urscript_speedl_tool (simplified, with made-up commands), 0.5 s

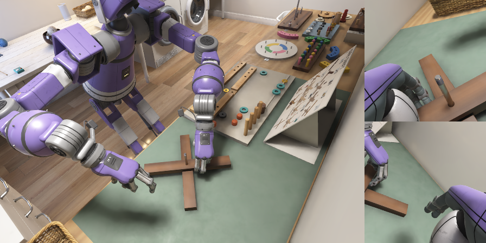R -199 563 339, 1 100 0, 97 0 -23, 96, tips 15 -12 123, 24 105 124, 6 106 125, -10 40 66. L -14 699 491, -15 99 1, -6 -2 100, 34, tips 15 -23 124, 24 -71 125, 6 -71 125, -10 -42 56. Base. Camera 736, -7 70 71, 99 10 0

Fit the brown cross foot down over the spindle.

right: speedl(in_tool([0.000, 0.000, 0.000, 0.00, 0.00, 0.00]), a=5)
right: rq_move(0)
right: set_thumb([0.000, 0.000, 0.000])
right: set_index([0.000, 0.000, 0.000])
right: set_middle([0.000, 0.000, 0.000])
right: set_ring([0.000, 0.000, 0.000])
left: speedl(in_tool([-0.005, 0.000, 0.026, 0.00, 0.00, 0.00]), a=5)
left: rq_move(205)
left: set_thumb([0.000, 0.000, 0.000])
left: set_index([0.000, 0.000, 0.000])
left: set_middle([0.000, 0.000, 0.000])
left: set_ring([0.000, 0.000, 0.000])
set_base([0.000, 0.000, 0.000])
